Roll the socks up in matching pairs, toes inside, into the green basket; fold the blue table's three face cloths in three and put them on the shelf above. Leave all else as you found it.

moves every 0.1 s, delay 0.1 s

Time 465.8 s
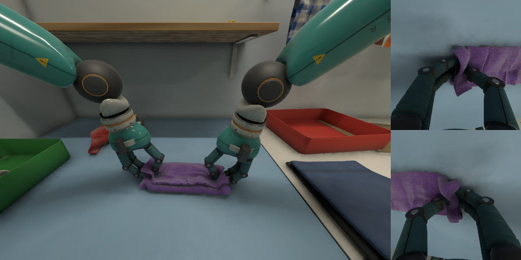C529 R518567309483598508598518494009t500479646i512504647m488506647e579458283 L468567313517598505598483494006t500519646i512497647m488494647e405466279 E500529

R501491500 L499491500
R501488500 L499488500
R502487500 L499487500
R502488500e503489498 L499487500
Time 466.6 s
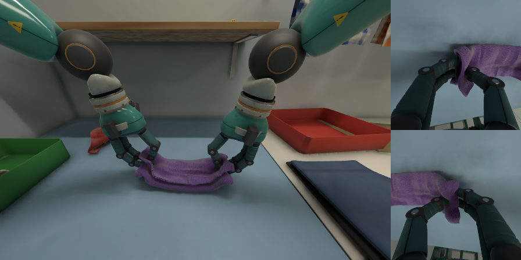C529 R520556309483598508598518494008t500479646i512504647m488505647e581451282 L467557313518598507598482494005t500519646i512497647m488496646e402460277 E500529

R503489501501500500500 L499488500
R503488502 L499488500501499500500
R503490502501499500500 L499490499
R502491502 L499491500501499500500
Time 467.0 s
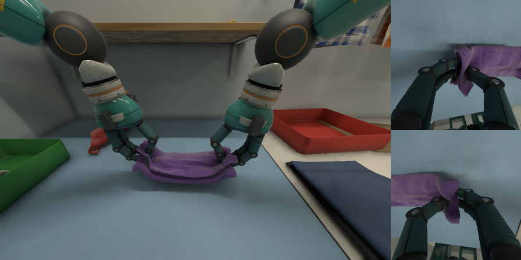C529 R521551310483598510598518495008t500479646i512504647m488505647e584447280 L466552313518598508598483495005t500519646i512497647m488496646e401455276 E500529

R502494501501500500500 L500493501
R501497501 L500496500
R501499501
hold
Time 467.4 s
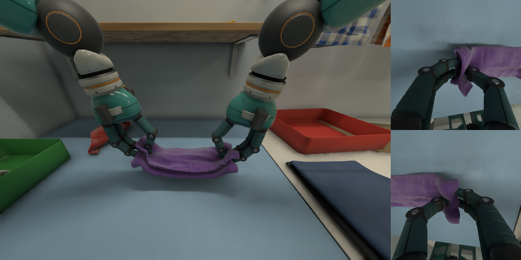C529 R522549311483598511598518495008t500479646i512504647m488505647e585446279 L466549313518598509598483496005t500519646i512497647m488496646e400454275 E500529

hold
R501493500 L501494500501500500500
R503485501501499500500 L502485500
R505475502502499500500 L504474501502499500500
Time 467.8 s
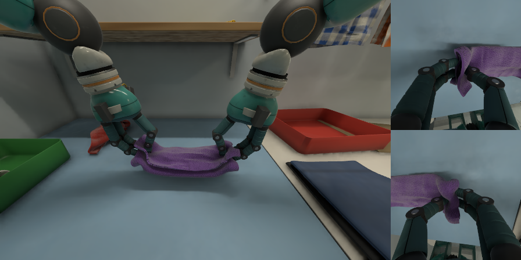C529 R522547311483598511598518495008t500479646i512504647m488505647e585445279 L467548313518598510598483496005t500519646i512497647m488496646e400453275 E500529

R506468503502499500500 L505467501502498499500
R506463504503499500500 L506464501502498499500
R507464504503499501500e512479486 L506464502502498500500e500479493
R507465504502500501500 L507464502503498500500e501479494
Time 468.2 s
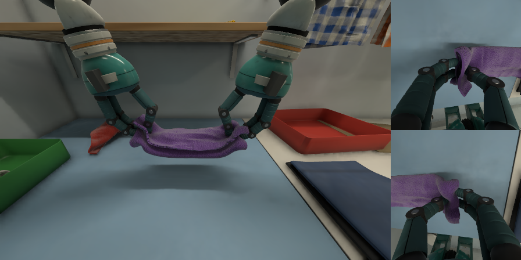C529 R525531313482597515598519498008t500479646i512504647m488505647e591436272 L469532314518597514598482498005t500519646i512497647m488496646e399444272 E500529

R507464504502500500500 L506463503503499499500e500481493
R507464504503500500500 L506464503503499499500
R507462506504500500500 L506463504503499499500
R508464505503500500500 L507464503503499500500
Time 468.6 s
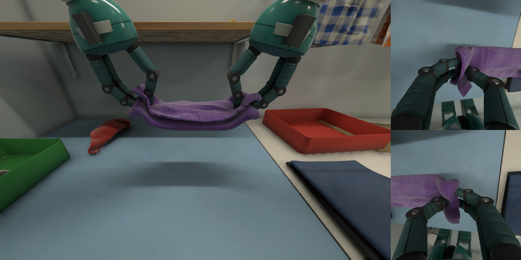C529 R528515315481596520598519499008t500479646i512504647m488505647e596428266 L472515315519596519598481499005t500519646i512497647m488496646e399436269 E500529

R508465505503501500500 L507464504503499500500
R508464506503501501500 L508464505504499499500
R508464506504501501500e508486484 L507464505504499499500
R508465506504501500500e507487485 L507464506504499500500
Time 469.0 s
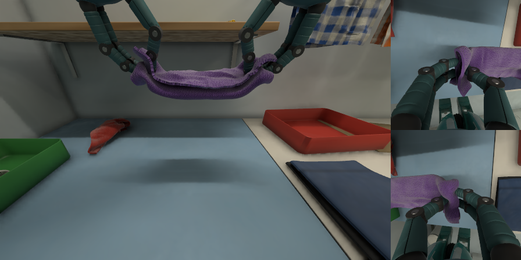C529 R531501317480595524598521499008t500479646i512504647m488505647e600425261 L475502317519595524598480499005t500519646i512497647m488496646e400432267 E500529

R507464506504501500500e506490487 L507464507504499500500
R508465508504501500500e505492489 L508465508504500499500
R508464510504501500500e505492489 L508464509504500499500
R507466510504501500500e502493492 L507466510504499500500
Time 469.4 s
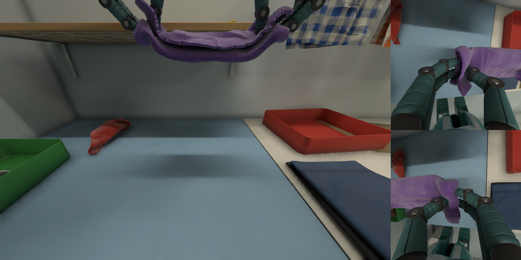C529 R534486320480593530598521499008t500479646i512504647m488505647e602420256 L478486321520593530598479499005t500519646i512497647m488496646e402426265 E500529

R507466512504501501500e502494493 L507466512504499500500
R507466515504501501500e499494495 L507466514504499499500e511488498
R507470518503501500500 L506470517503499499500
R506471522504501501500 L506471522504499499500
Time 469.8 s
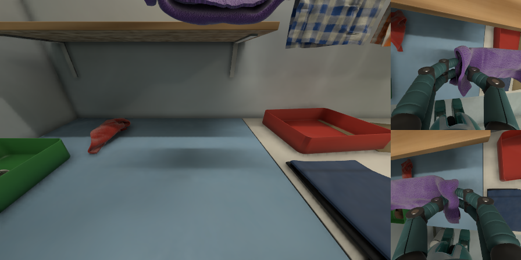C529 R538471326480591536598522499008t500479646i512504647m488505647e603418253 L481471326520591535598479499005t500519646i512497647m488496646e406421264 E500529

R507479527503501501500 L506478526503499499500
R508485532502501501500 L506485531502500499500
R507491535502501501500 L507490535502500499500
R507495536 L506495537502499499500
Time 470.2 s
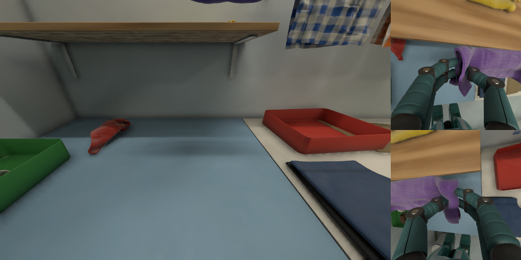C529 R541462340479589539597524499008t500479646i512504647m488505647e598419258 L485462341522590539597477499005t500519646i512497647m488496646e417421269 E500529

R506497537 L505497537
R505499536501500501500 L504500536501500499500
R504503536e478510519 L503503536
R504506534 L503506534
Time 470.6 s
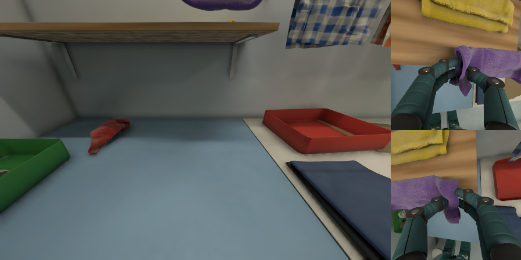C529 R543461354478589540597525499008t500479646i512504647m488505647e592422265 L487462354522589540597476499005t500519646i512497647m488496646e426425274 E500529

R503508530 L502508530
R502508522 L501508522
R502506514 L501505515
R501502507 L500502507
